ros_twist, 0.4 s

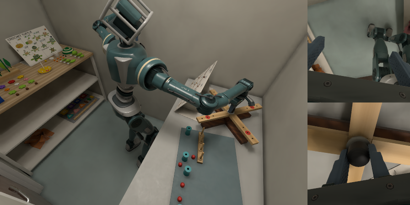R 454 -547 121, 0 1 -100, -100 -1 0, 33. L 284 363 351, 1 0 -100, -1 -100 0, 110. Base. Camera -358 -762 865, 43 56 -71, 79 -61 0

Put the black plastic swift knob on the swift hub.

right_twist: {linear: {x: -0.001, y: 0.000, z: 0.000}, angular: {x: 0.02, y: 0.02, z: -2.19}}
right_gripper: {position: 0.024}
left_twist: {linear: {x: 0.000, y: 0.000, z: 0.000}, angular: {x: 0.00, y: 0.00, z: 0.00}}
left_gripper: {position: 0.110}
cmd_vel: {linear: {x: 0.000, y: 0.000}, angular: {z: 0.000}}
